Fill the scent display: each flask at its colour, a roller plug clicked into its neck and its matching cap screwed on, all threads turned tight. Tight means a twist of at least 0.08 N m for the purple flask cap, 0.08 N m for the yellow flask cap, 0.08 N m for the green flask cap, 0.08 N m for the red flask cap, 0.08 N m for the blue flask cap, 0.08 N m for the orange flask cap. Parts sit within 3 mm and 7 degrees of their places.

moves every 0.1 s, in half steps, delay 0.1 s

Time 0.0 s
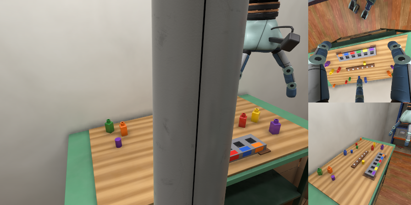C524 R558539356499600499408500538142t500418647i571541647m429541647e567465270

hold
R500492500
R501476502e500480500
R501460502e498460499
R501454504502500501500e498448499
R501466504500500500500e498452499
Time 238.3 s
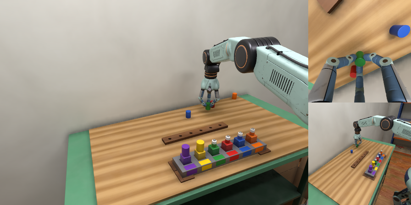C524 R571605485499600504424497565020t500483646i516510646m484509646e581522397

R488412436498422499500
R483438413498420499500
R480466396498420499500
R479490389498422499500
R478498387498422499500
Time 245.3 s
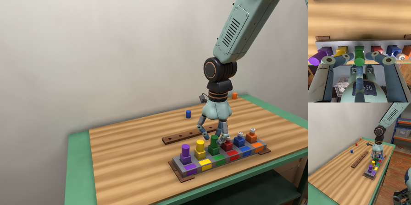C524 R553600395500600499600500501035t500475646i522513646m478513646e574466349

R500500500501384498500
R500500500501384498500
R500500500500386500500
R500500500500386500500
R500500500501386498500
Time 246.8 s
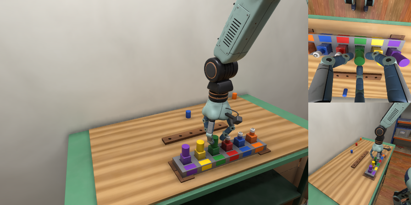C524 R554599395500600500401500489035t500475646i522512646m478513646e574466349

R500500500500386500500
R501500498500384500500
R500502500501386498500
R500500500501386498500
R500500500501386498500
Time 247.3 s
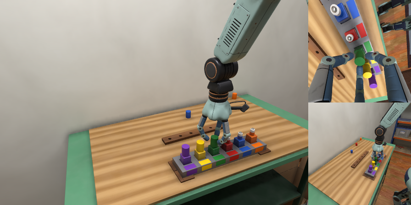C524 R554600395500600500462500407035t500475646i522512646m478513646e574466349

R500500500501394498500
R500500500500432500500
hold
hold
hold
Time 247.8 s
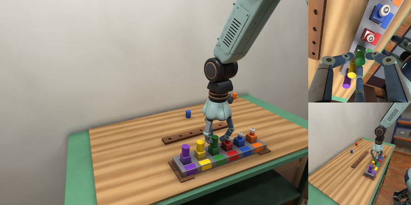C524 R554600395500600500523500403035t500475646i522512646m478513646e574466349

R501500498498504499500t500504500i496498500m504498500
R501500498498508499500
R500500500500516500500t500504500i496498500m504498500
R500500500500528500500t500504500i496498500m504497500
R500500500500550500500t500504500i496498500m504497500
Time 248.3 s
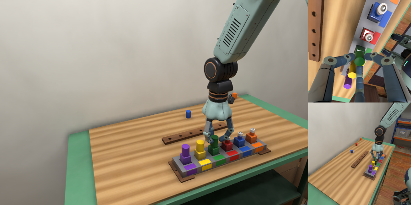C524 R554600395500600500514500401027t500479646i518510646m482511646e574466349

R500502500500570500500t500504500i496498500m504497500
R500502500500590500500t500503498i494497497m505497497
R500502500500604500500t500511494i484491491m515491491
R500502500500612500500t500519490i476486484m524486484
R500502500500612500500t500520489i475486483m525485483
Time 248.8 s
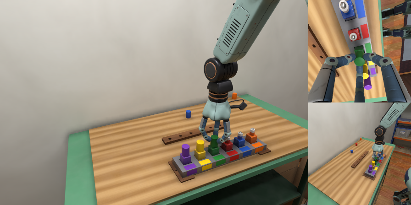C524 R554600395500600500440500420021t500481646i516509646m484509646e574466349

R500500500500612500500t500519490m524486484
R500500500500614500500
R500500500502614501500
R500500500502612501500
R500500500499612502500
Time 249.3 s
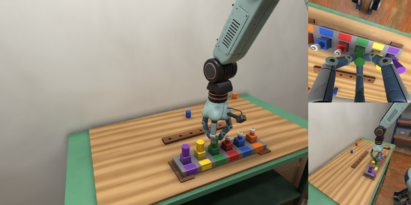C524 R554600395501600500401501513020t500482645i516509646m485509646e573466349

R500500500499612502500
R500500500500614500500
R500500500500612500500
R500500500502612501500
R500500500502612501500
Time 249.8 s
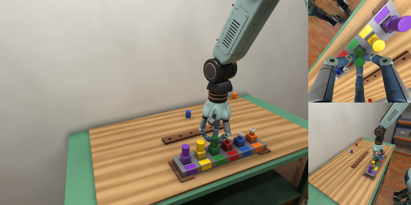C524 R554600395500600500462500593020t500482645i516509646m485509646e573466350

R500500500499614502500
R500500500499612502500
R500500500500612500500
R500500500500612500500
R500500500502612501500
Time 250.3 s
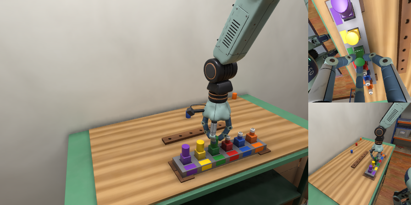C524 R554600395500600499561500579020t500482645i516509646m485509646e573466350

R500500500502614501500
R500500500500612500500
R500500500500612500500
R500500500502612501500
R500500500502612501500
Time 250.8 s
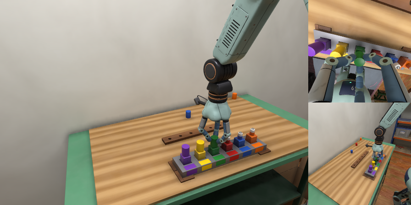C524 R554600395501600500599499485020t500482645i516509646m485509646e573466350

R500500500500612500500
R500500500500604500500
R500500500500566500500
hold
hold
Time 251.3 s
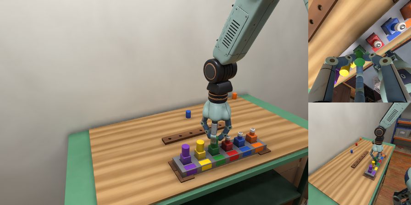C524 R554600395501600499557499418020t500482645i516509646m485509646e573466350

hold
R500500500500496500500t500510495i487493493m513492493
R500498500500486500500t500499500i499500500m501500500
R500498500500462500500t500498500i502501500m498501500
R500498500502436501500t500496500i503502500m497502500
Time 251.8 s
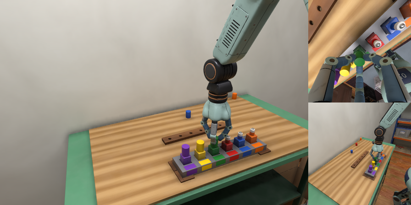C524 R554600395501600500563499423023t500480646i516510646m483509646e573466350

R500498500502412501500i503501500
R500498500500394500500
R500500500500386500500i502501500m498501500
R500500500500386500500t500499500i502501500m498501500
R500500500501386498500t500498501m498501500
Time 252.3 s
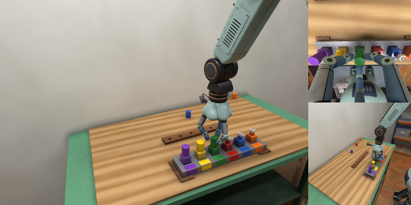C524 R554600395500600500600500502030t500477646i520511646m480511646e574466349

R500500500501386498500
R500500500500386500500i501501501
R502500501500384500500
R502500501501384498500i501501500m499501500
R500500500501386498500
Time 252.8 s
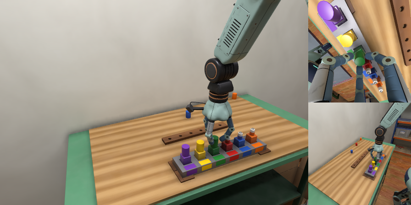C524 R554600395500600500545500589034t500475646i522513647m479512646e574466349

R498500499501386498500
R500500500501386498500
R500500500501386498500
R500500500498386499500
R500500500498384499500
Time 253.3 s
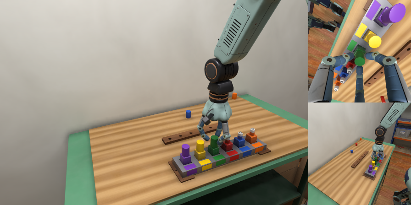C524 R554600395500600501443499582035t500475646i522513646m478513646e574466349

R499500502501386498500
R500500500501386498500
R500500500501386498500
R500500500501384498500
R500500500500386500500
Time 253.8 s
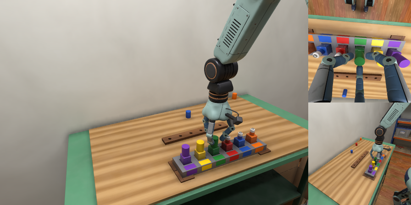C524 R554600395500600500401500490035t500475646i522513646m478513646e574466349

R500500500500386500500
R500500500501386498500
R500500500501386498500
R500500500501386498500
R500500500501384498500
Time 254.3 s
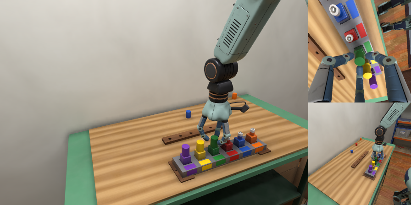C524 R554600395500600500462500408035t500475646i522513646m478513646e574466349

R501500498500394500500
R500500500500434500500
R500500500500476500500
R500500500
hold
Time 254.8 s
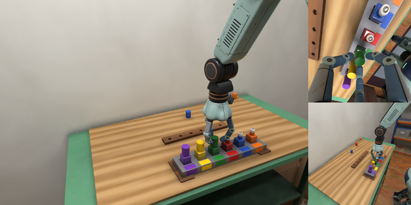C524 R554600395500600500523500403035t500475646i522513646m478513646e574466349

Rt500505500i496498500m503498500
R500500500500504500500
R500500500500508500500t500505500i496498500
R500502500500516500500t500505500i496498500m503498500
R500502500500528500500t500505500i496498500m503498500
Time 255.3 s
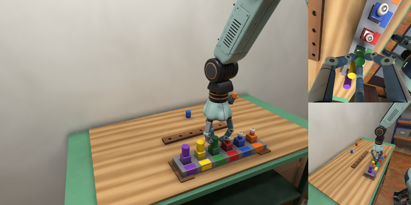C524 R554600395500600500516500401026t500481647i518511646m481511646e574466349

R500500500500550500500t500499500i501500500m503498500
R500500500500570500500t500501499i499499499m501500500
R500502500500590500500t500510495i488493494m510494495
R500502500500606500500t500518491i478488488m519489489
R500502500499612502500t500522489i473485483m524485484
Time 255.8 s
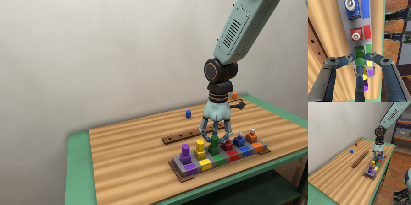C524 R554600395500600500448500414021t500483646i517510646m483510646e574466350

R500502500499612502500t500521489
R500500500500612500500
R500500500500612500500i476485484m524486484
R500500500499612502500
R500502500499614502500
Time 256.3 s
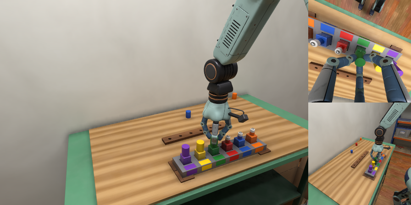C524 R554600395500600500400500503020t500484646i515510646m483510646e574466350

R500502500500612500500
R499500502502612501500
R499500502502612501500
R500500500499614502500
R500500500499612502500
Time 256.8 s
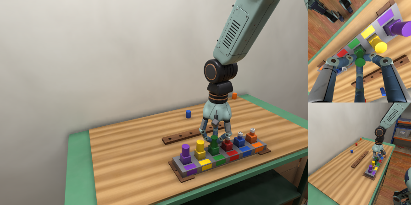C524 R554601395500600500453500588020t500484646i516510646m484510646e573466350

R499500502502612501500
R500500500502612501500
R500502500499612502500
R500502500499612502500
R502500501502612501500
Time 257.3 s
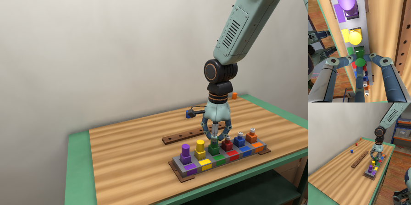C524 R554601395500600500554500584020t500484646i516510646m484510645e573466350

R502500501502612501500
R500500500500614500500
R500500500499612502500
R500502500500612500500
R502500501500614500500
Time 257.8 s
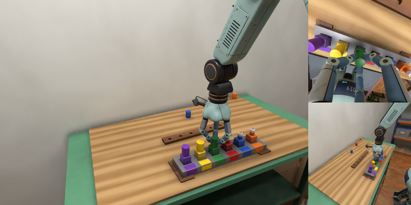C524 R554601395500600500600500495020t500484646i516510646m484510645e573466350

R500500500500614500500
R500502500502612501500
R500500500502606501500
R500500500500566500500i476484484
R500500500500524500500
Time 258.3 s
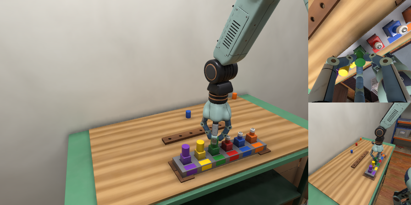C524 R554601395500600500558500418020t500484646i516510646m484510645e573466350

Rt500517491i479485486m521487487
Rt500514493i484488490m517490490
Rt500510495i487491493m513492493
R501500498500496500500t500504499i495497498m505497498
R501500498500486500500t500499500i501501500m499501500
R501498498498464499500t500498500i503502500m498502500
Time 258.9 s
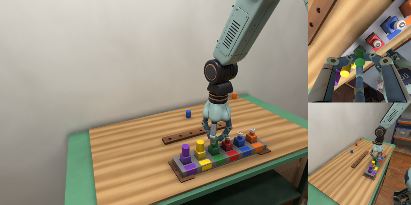C524 R554601395500600501558500419022t500482646i516510646m483509646e573466350

R502498499498440499500t500496500i504502500m496503500
R502500501500416500500
R500500500500400500500t500498500
R500500500500394500500t500499499m501500500
R500500500500392500500
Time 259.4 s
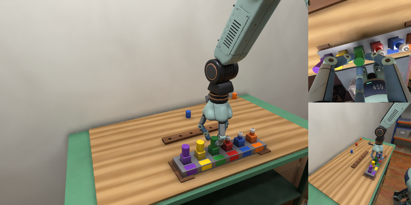C524 R554600394500600500597500476031t500478646i520512646m479512646e574466350

R500500500501392498500t500498500m501500500
R500500500501392498500m499500500
R500500500500392500500i501501500
R500500500498392499500t500498500
R500500500498392499500
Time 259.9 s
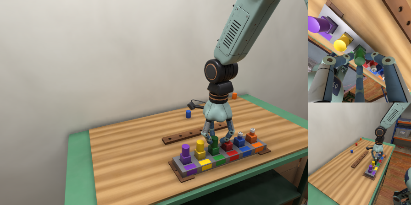C524 R554600394500600500572500569032t500476646i521512646m479512646e574466350

R500500500500392500500t500499500i501500500m499501500
R500500500500392500500
R500500500500390500500
R500500500500392500500m500500501
R500500500501392498500
